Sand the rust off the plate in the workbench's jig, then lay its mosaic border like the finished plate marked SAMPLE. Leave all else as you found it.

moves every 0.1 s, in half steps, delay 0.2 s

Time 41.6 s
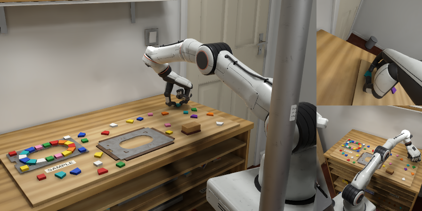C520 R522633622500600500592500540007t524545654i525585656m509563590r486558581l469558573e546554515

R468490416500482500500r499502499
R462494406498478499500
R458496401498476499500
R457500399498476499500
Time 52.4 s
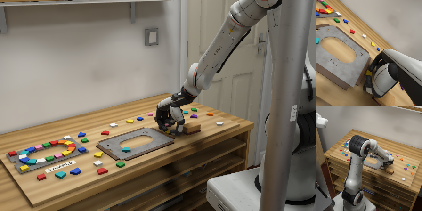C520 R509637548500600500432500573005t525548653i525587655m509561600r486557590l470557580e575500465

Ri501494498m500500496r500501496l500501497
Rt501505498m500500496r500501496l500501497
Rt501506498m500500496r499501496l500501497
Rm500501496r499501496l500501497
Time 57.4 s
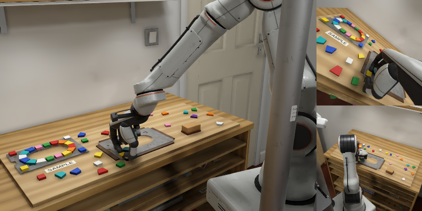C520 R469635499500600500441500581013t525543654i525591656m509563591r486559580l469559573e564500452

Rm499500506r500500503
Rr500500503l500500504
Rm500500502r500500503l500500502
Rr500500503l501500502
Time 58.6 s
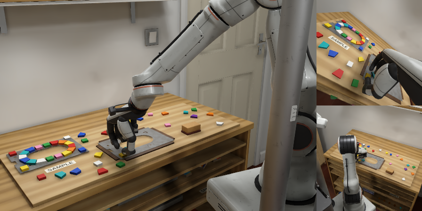C520 R466629497500600500439500580015t525541655i524593657m509562605r486557593l470555584e567499450

R417498440499474502500
R417500440499474502500
R419504444499478502500
R436512456499482502500
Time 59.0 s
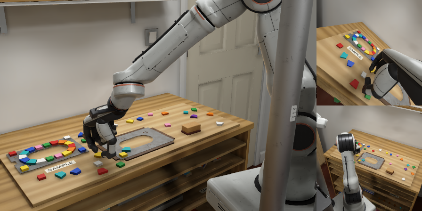C520 R449627485501600501427500568015t525541655i524593657m509561605r486557593l470555584e559502450

R457520470498488503500
R479520485498494503500
R494514494
R501506498
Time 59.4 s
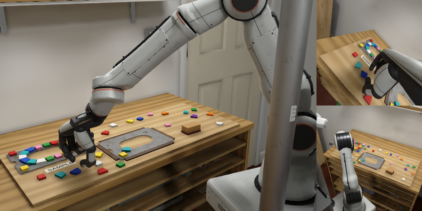C520 R435630476501600501418500558015t525541655i524593657m509561605r486557593l470555584e549506449

hold
hold
hold
hold
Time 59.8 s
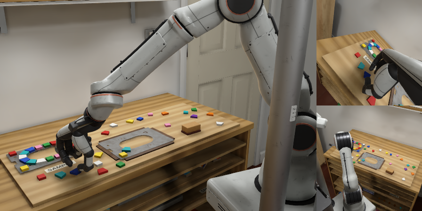C520 R434632475500600500418500557015t525541655i524593657m509561605r486557593l470555584e547507449

R502506501
R502514501
R503518499
R503516499
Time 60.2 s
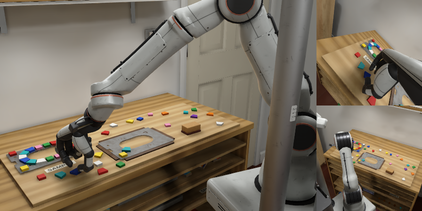C520 R434632475500600500418500557015t525541655i524593657m509561605r486557593l470555584e547507449

R503510499
R502506501
hold
hold
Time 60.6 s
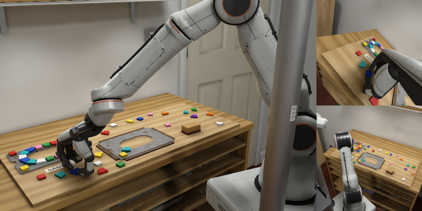C520 R434636475500600500418500557014t525541655i524592656m509561605r486557593l470555584e545508449

Rt500502500i500498501
Rt500508500i501493501
Rt500501499i500499500
Rt500502498i501497498m500500498r499500498l500500499
R505504499t500504498i501495498m500499495r499500496l501500496
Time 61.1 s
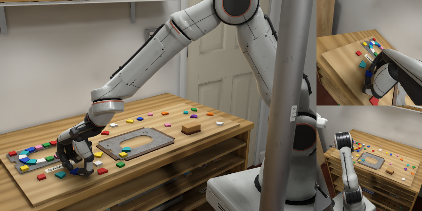C520 R433636475499600500418499557011t525544655i525591657m509561605r486557593l470555584e545508450

Rt501507498i501493498r500500496
Rm500500495r500500496l501501496
Ri500494498m500500495r500501496l501501496
Rt500505498m500500496r500501496
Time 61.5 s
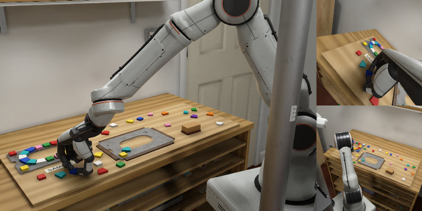C520 R434636475500600500418500557006t525547653i525587655m509561601r486557590l470555581e545508450

Rm500500496r500501496l500501497
Rt500506498i501494498m500500496r500501496l500501497
Rm500500496r500501496l500501497
Rm500501497l500501497
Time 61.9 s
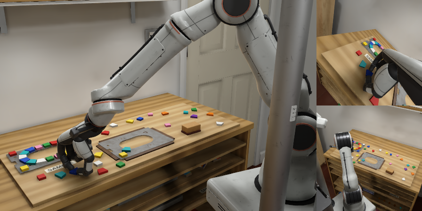C520 R434636475500600500418500557006t525547653i525587655m509561596r486558585l470557577e545508450

R503500499m500502497r499502498
R503492499
R503480502m500502498r499502499l500501499
R507464508502494501500
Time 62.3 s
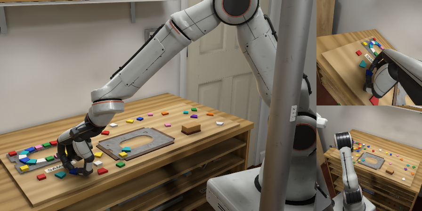C520 R434636475500600500418500557006t525547654i525587655m509562591r486559581l469558573e545508450

R511456513502486501500
R514466515500482500500
R516484516498482499500
R517494519498480499500
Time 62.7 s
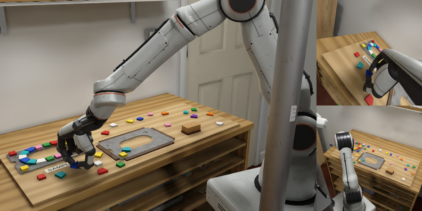C520 R435630476499600501415499553007t524547654i525587655m509564589r486561580l469559572e549506450

R515492518499480502500
R515492518499480502500
R515494518500482500500
R515496518500482500500
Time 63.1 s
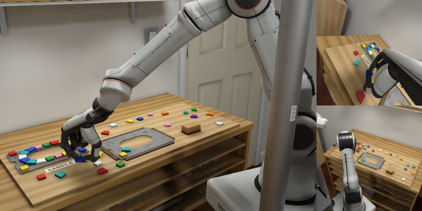C520 R438628480499600501408499540007t524547654i525587656m509564589r486561580l469559572e553504452

R514496515500482500500
R514498515500482500500
R514498515500482500500
R514498515500482500500
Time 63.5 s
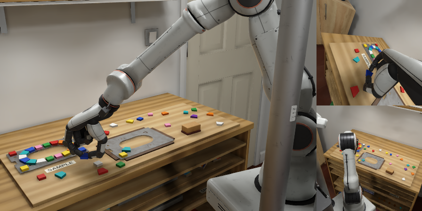C520 R440627483500600501404499529007t524547654i525587656m509564589r486561580l469559572e555504454

R513498514500482500500
R514498515500480500500
R518498520498474499500
R521498524498468499500
